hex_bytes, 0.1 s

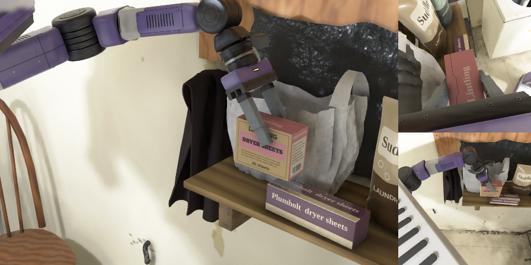R 157 408 960, 44 82 -36, -66 1 -75, 59. Camera 570, 1 39 92, 100 -2 0

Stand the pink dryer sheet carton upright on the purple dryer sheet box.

8E27F78A67F67FA8067C2
